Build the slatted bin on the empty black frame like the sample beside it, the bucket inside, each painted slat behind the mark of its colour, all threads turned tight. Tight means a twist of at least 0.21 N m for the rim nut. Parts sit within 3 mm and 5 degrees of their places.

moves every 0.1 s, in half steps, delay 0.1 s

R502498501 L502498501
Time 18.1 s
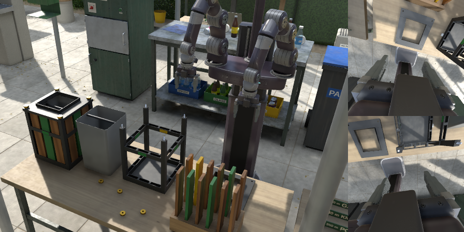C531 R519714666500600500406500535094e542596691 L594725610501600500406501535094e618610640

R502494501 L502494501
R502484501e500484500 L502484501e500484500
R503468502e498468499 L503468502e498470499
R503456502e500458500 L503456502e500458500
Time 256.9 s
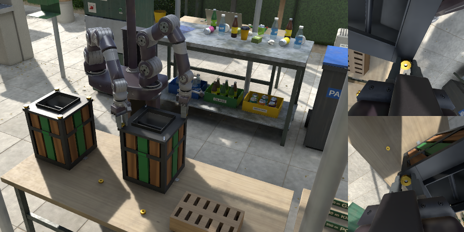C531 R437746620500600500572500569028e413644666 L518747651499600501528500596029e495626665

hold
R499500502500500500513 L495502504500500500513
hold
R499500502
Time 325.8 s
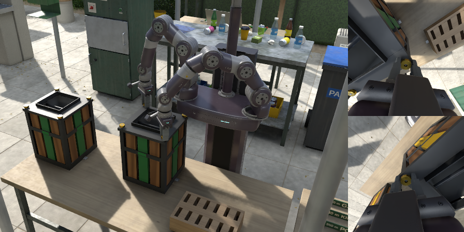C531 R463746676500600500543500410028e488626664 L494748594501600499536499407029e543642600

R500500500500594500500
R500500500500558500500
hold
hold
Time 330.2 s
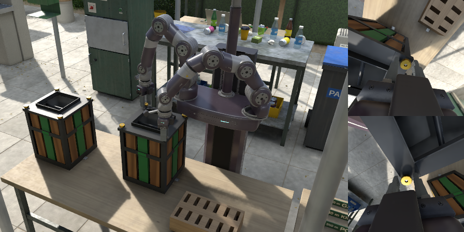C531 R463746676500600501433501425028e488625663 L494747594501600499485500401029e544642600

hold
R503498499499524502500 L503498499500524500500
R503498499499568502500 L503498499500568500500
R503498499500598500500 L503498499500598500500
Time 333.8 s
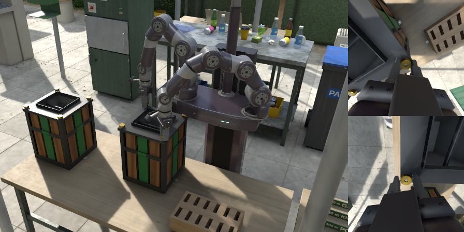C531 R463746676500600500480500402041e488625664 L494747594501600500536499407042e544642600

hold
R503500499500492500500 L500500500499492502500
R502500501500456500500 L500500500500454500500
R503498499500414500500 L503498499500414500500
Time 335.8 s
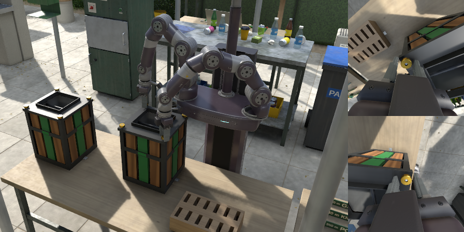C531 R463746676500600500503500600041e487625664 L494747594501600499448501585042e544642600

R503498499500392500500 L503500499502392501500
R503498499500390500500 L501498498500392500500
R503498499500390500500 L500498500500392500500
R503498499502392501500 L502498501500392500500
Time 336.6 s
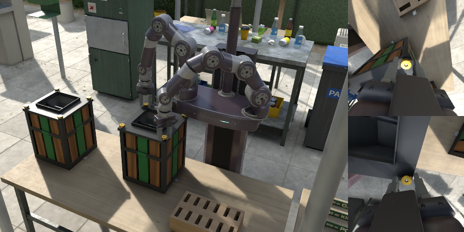C531 R463746676500600500400500495041e487625664 L494747594501600500419501441042e544642600

R502498501500392500500 L503498499499392502500
R502498501500400500500 L502498501500400500500
R503498499500438500500 L500498500500438500500
L501498498500478500500
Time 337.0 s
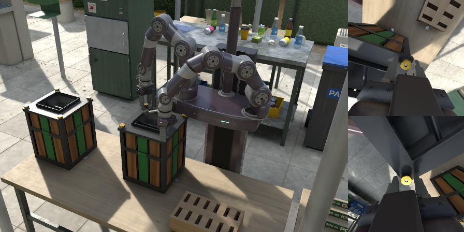C531 R463746676500600500430501428041e487625664 L494747594501600500481500402042e544642600

R501498498499496502500
R501498498499500502460 L503500499500500500460
hold
hold
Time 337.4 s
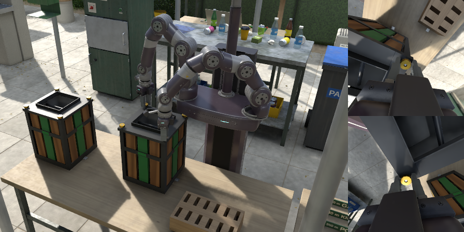C531 R463746676500600500434500425028e487625664 L494747594501600499486500401029e544642600

hold
R502498501500508500500 L501498498500508500500
R502500501500546500500 L501498498500546500500
R502500501500586500500 L501498498500588500500
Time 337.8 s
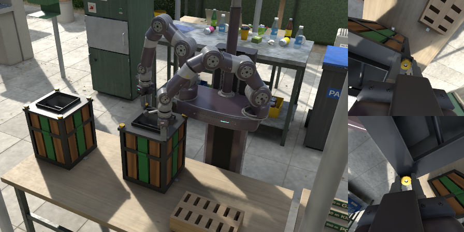C531 R463746676500600500429500430028e487625664 L494747594501600500479500402029e544642600

R502500501500604500500 L503498499500606500500
R502500501501610498500 L502498501500608500500
R503500499500608500500 L502498501500608500500
R503500499500608500500e504504498 L503498502500608500500
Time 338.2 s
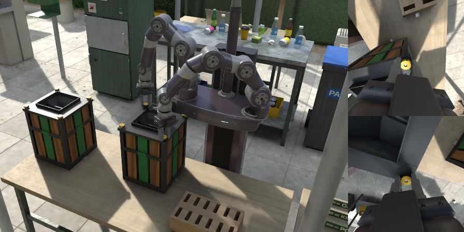C531 R463746676500600500400500501028e487625664 L494747593501600499416501446029e544642600

R503500499500608500500 L503498502500608500500
R504500501500608500500 L503498502500608500500
R504500501500608500500 L505500503500608500500
R504500501500608500500 L506500502500608500500
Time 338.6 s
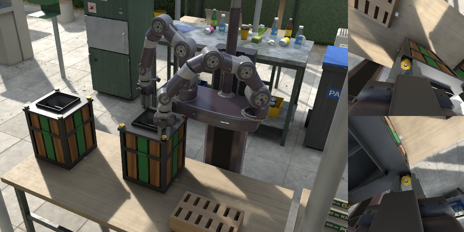C531 R462746676500600500432500574028e488625664 L493747593501600499403501525029e544643600

R504500501500610500500 L506500502501608498500
R506500499500610500500 L508500503501608498500
R506500499499608502500 L509500501501608498500
R506500499499608502500 L509500501501610498500
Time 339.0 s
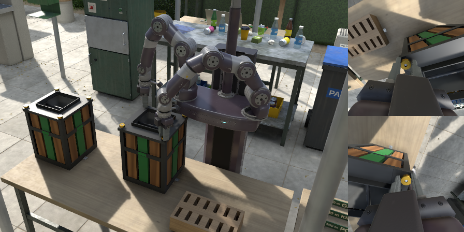C531 R462746676500600500509500600028e488625664 L493747594500600499452501588029e544642600

R506500499498608499500 L509500501499608497500
R504500498498608499500 L510500499498608499500
R504500498500608500500 L508500498498608499500
R504500498500610500500 L508500498499610497500
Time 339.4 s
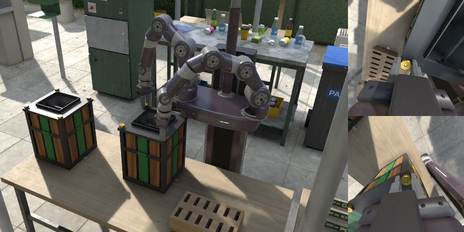C531 R463746677500600500578500562028e488625664 L493748594500600500532500595029e544642600

R504500498500610500500 L508500498499610497500
R504500498500610500500 L509500497498610499500
R504500498500608500500 L508500496498608499500
R502500497500608500500 L508500496498608499500
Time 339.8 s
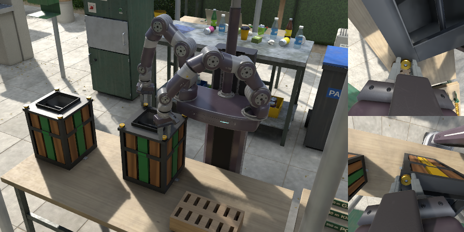C531 R463746677500600500599500484028e488625664 L493748594500600500591500540029e544642600

R502500497500608500500 L506500494498608499500
R502500497500608500500 L506500494498608499500
R502500497500608500500e497502501 L505500496498608499500e493496500
R501500498500610500500 L505500496498610499500
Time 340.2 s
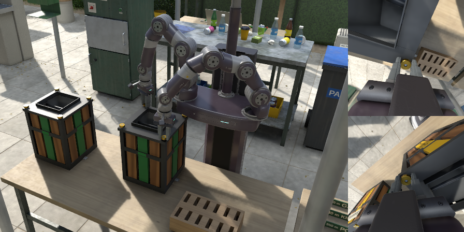C531 R463746676500600500556500417028e488625664 L493748594501600500592499461029e544643600

R501500498500608500500 L503500495498608499500
R501500498500600500500 L503500495498600499500
R501500498500562500500 L502500497498562499500
hold
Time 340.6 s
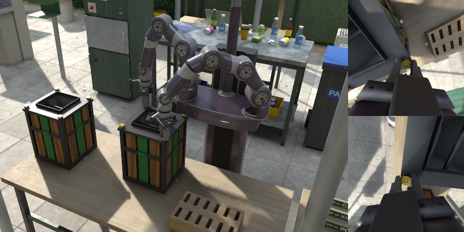C531 R463746676500600500484500401028e488625664 L494748594501600500541500409029e543642600

hold
R501500498500500500500 L502500497500500500500
hold
hold
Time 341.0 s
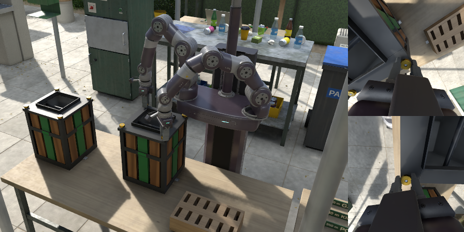C531 R463746676500600500479500402028e487625664 L494748594501600500536499407029e543642600

R501500498500498500513 L502500497500500500513
hold
hold
hold
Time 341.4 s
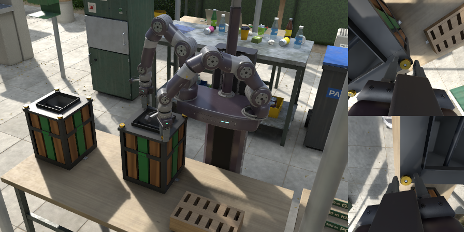C531 R463747676500600500480500402041e487626664 L494748594501600500536499407042e543642600

R502498501502494501500 L502498501500492500500
R502498501502458501500 L502498501500454500500
R503498499500420500500 L503498499499414502500
R503498499500406500500 L503498499499396502500
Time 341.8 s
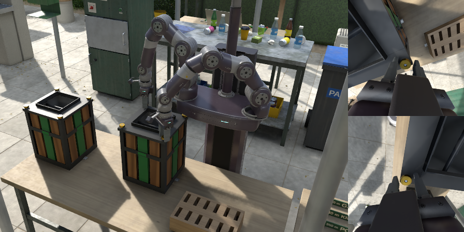C531 R463746676500600501501501400041e487625664 L494748594501600500557499418042e543642600

R502498501500402500500 L503498499500392500500
R500498500500402500500 L503498499501390498500
R501498498500400500500 L502500501500390500500
R503498499500400500500 L500500500500392500500
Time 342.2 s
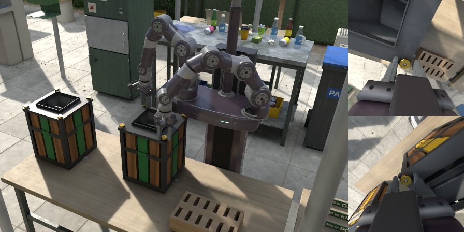C531 R463746676500600501569501427041e487625664 L494748594501600500599499486042e544642600

R503498499500402500500 L503498499500392500500
R503498499500404500500 L503498499500392500500
R503498499500402500500 L503500499500390500500
R503498499500402500500 L503500499500392500500
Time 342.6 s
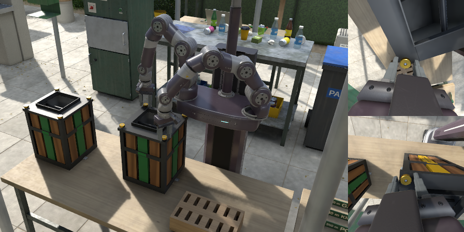C531 R463746676500600501600501494041e487625664 L494748594501600500577500564042e544642600

R501500498500402500500 L503498499500394500500
R501500498500402500500 L501498498500392500500
R503498499500402500500 L501498498500392500500
R502498501500402500500 L502500501500392500500
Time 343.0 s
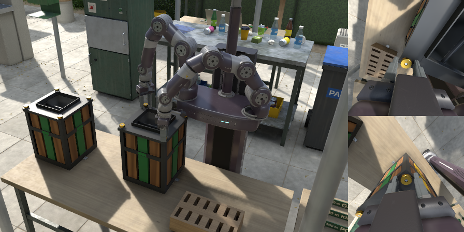C531 R463746676499600500578500563041e487625664 L494748594501600499506501600042e544642600

R502498501500402500500 L502500501500392500500
R503498499500400500500 L503498499500392500500
R503498499500400500500 L503498499502392501500
R503498499500402500500 L503498499501392503500
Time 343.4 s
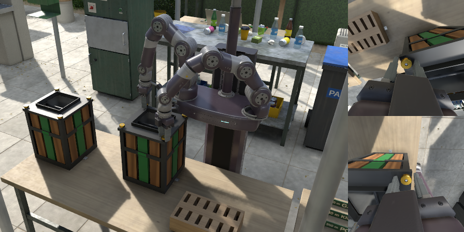C531 R463746676500600500514501599041e487625664 L494748594501600499431501573042e543642600

R503498499500402500500 L501498498500392500500
R501498498502402501500 L503498499500392500500
R500500500502402501500 L503500499500390500500
R502498501500402500500 L502500501500392500500
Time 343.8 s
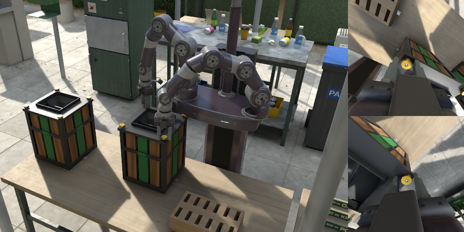C531 R463746676500600500443500582041e487625664 L494748594501600499400501499042e544642600

R503498499500402500500 L500500500500392500500
R503498499500402500500 L501498498500392500500
R503498499500402500500 L503498499499392502500
R503498499502400501500 L503498499499390502500
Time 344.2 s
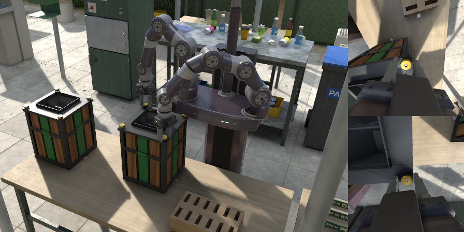C531 R463746676500600500402500521041e487625664 L494748594501600500433501426042e543642600

R503498499502408501500 L503498499500400500500
R501498498500444500500 L503498499500438500500
R500498500500482500500 L500500500500478500500
hold
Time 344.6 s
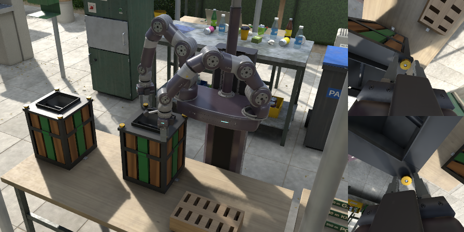C531 R463746676500600500405500469041e487625664 L494748594501600499485500401042e544642600

R503500499500500500460 L503498499500502500460
L503498499
R503498499
hold
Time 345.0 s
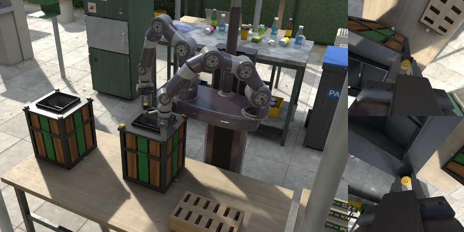C531 R463746676500600500405500468028e487625664 L494748594501600499485500401029e544642600

R503498499500508500500 L501500498500506500500
R503498499500542500500 L501500498500544500500
R503498499500578500500 L501500498500586500500
R503498499500594500500 L503500499500604500500
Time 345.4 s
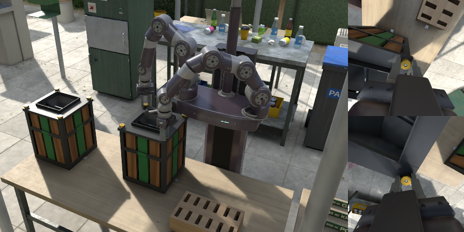C531 R463746676500600500401500490028e487626664 L494748594502600499462500407029e543642600

R503498499500598500500 L502500501500608500500
R503498499500598500500 L502500501502608501500
R503498499500598500500 L503500502502608501500
R503498499500598500500 L503500502500608500500
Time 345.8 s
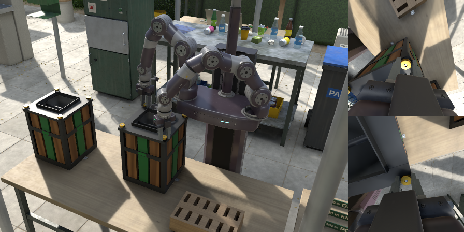C531 R463746676500600500420500560028e487626664 L493748593501600499407501464029e544642600

R503498499500598500500 L503500502500608500500
R503498499500598500500 L505500503500608500500
R503498499500600500500 L506500502501610498500
R504498498500598500500 L506500502501608498500
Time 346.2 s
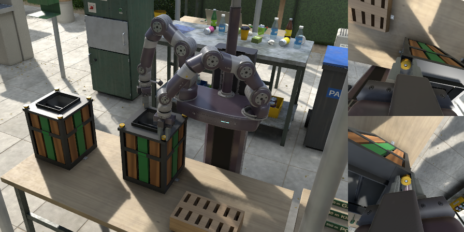C531 R463747676500600500482500598028e487626664 L493748593500600499410501544029e544642600

R504498498500598500500 L508500503501608498500
R504498498500598500500 L509500501501608498500
R504498498500598500500 L509500501501608498500
R504498498500598500500 L509500501498608499500
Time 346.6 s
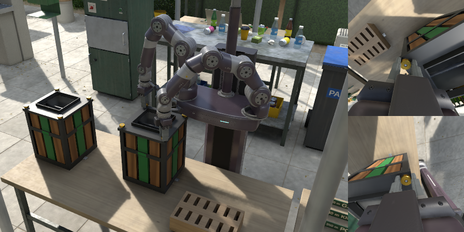C531 R463747676500600500554500584028e487625664 L493748594500600500471500596029e544642600

R504498498500598500500 L510500499498608499500
R504498498500598500500 L508500498499608497500
R504498498500598500500 L508500498499608497500
R504498498500598500500 L508500498499608497500
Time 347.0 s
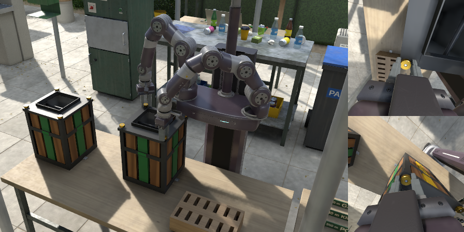C531 R463747676500600500597500526028e487625664 L493748594500600500550500586029e544642600

R504498498500600500500 L509500497498610499500
R504498498500598500500 L508500496498608499500
R504498498500598500500 L508500496498608499500
R502498497500598500500 L506500494498608499500
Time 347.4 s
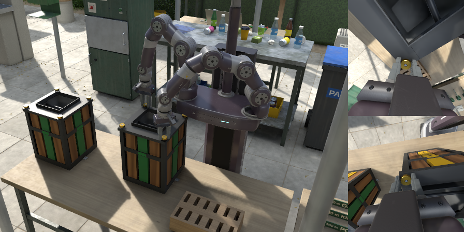C531 R463747676500600500588500453028e487625664 L493748594500600500598500521029e544642600

R502498497500598500500 L506500494498608499500
R501498498500598500500 L505500496498608499500
R501498498500598500500 L505500496498608499500
R501498498500600500500 L503500495498610499500
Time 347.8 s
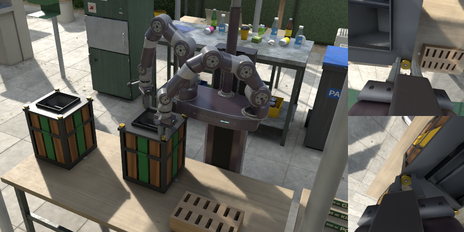C531 R463747676500600500533500406028e487625664 L494748594501600500582499443029e544642600

R501498498500592500500 L503500495500602500500
R501498498500556500500 L502500497500562500500
R501498498500520500500
L502500497500504500500
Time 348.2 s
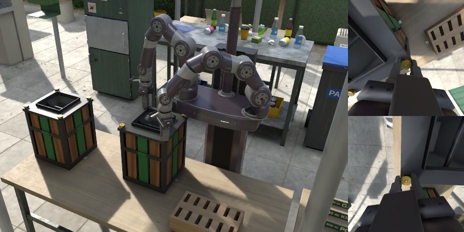C531 R463747676500600500480500402028e487625664 L494748594501600500537499407029e544642600

hold
hold
R503498499500500500513 L502500497500498500513
hold
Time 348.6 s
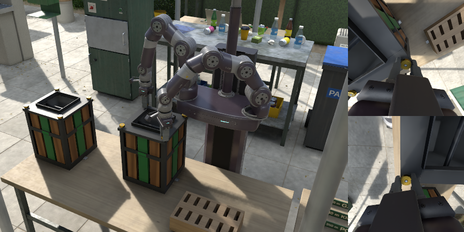C531 R463747676500600500479500402028e487625664 L494748594501600500536500407029e544642600

hold
hold
R501498498500492500500 L502498501500492500500
R501498498500454500500 L502498501500456500500
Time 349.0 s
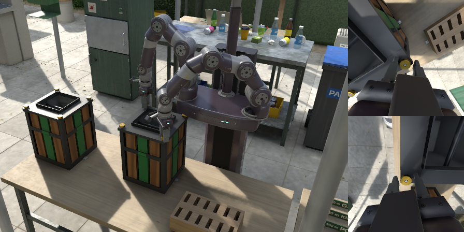C531 R463747676500600500480500402041e487625664 L494748594501600500537499407042e543642600

R503498499500416500500 L503498499500416500500
R503500499500398500500 L503498499500396500500
R502500501500394500500 L503498499500394500500
R502498501500392500500e506504499 L503500499500394500500
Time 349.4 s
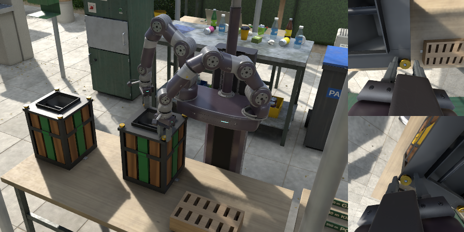C531 R463747676500600500541500409041e486625664 L494748594501600500584499446042e544642600

R503498499500394500500 L503500499498394499500
R503498499500394500500 L503498499498392499500
R501498498500394500500 L500496500500394500500
R501498498500392500500 L500500500500394500500
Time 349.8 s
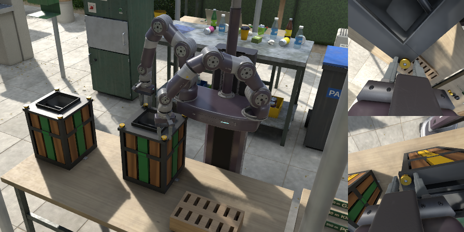C531 R463747676500600500594500467041e487626664 L494748594501600499597499524042e544643600

R503498499500394500500 L501500498500394500500
R502498501500394500500 L503498499500394500500
R503498499500394500500 L503498499500394500500
R501498498500394500500 L502500501500394500500
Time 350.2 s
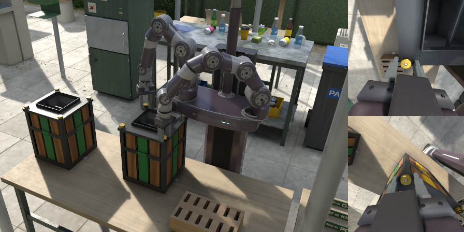C531 R463747676500600500589500545041e487626664 L494748594501600500550500586042e544643600

R501498498500394500500 L502500501500394500500
R502500501500394500500 L503498499499394502500
R502500501500394500500 L503498499499394502500
R503498499500394500500 L503498499500394500500
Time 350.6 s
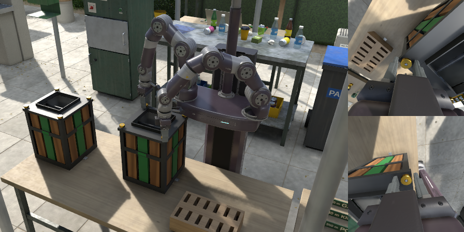C531 R463747676500600500530500596041e487626664 L494748594501600499473501596042e544643600

R503498499500394500500 L501498498502394501500
R503498499500392500500 L501498498502392501500
R503498499500394500500 L503500499500394500500
R503498499502394501500 L502500501500394500500
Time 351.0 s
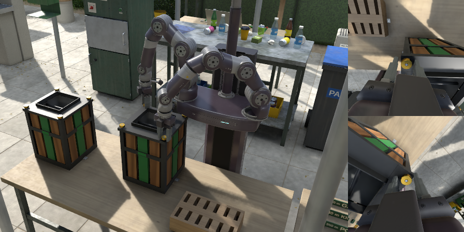C531 R463747676500600500451500587041e487626664 L494748594501600500411501546042e544643600

R503498499502394501500 L502498501500394500500
R503498499500394500500 L503498499500394500500
R501498498500394500500 L501498498500394500500
R500498500500394500500 L501500498500394500500
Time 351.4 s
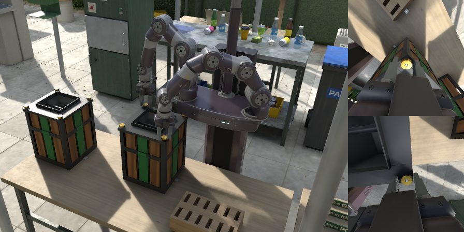C531 R463747676500600500403500526041e487626664 L494748594501600499405501469042e544643600

R502498501500402500500 L503500499499402502500
R503500499500440500500 L503498499499438502500
R503500499500478500500 L502498501500478500500
R503498499
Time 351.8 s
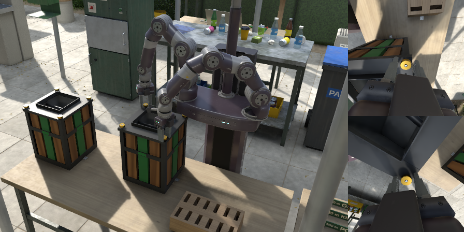C531 R463747676500600500405500469041e487626664 L494748594501600499438500422042e544643600

R503498499502500501460 L503500499500500500460
hold
R501498498 L503498499
hold
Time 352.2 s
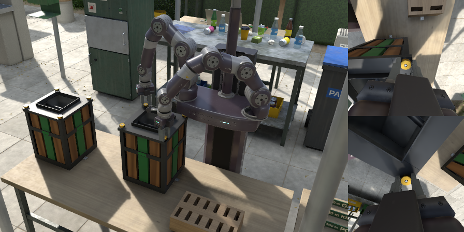C531 R463747676500600501405500468028e487626664 L494748594501600499438500421029e544643600

R503498499500508500500 L503498499500508500500
R503498499500540500500 L503498499500546500500
R503498499500574500500 L503498499500584500500
R503498499500592500500 L504498501500600500500
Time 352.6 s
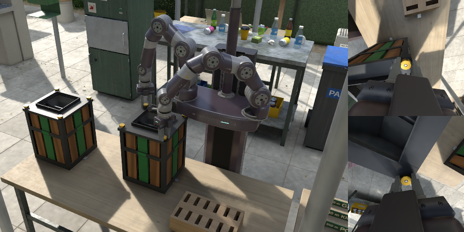C531 R463747676500600501401500489028e487626664 L494748594501600499421500438029e544643600

R503498499500594500500 L504498501500602500500
R503498499499594502500 L504498501500604500500
R503498499499594502500 L504498501500604500500
R503498499500594500500 L506498502500606500500
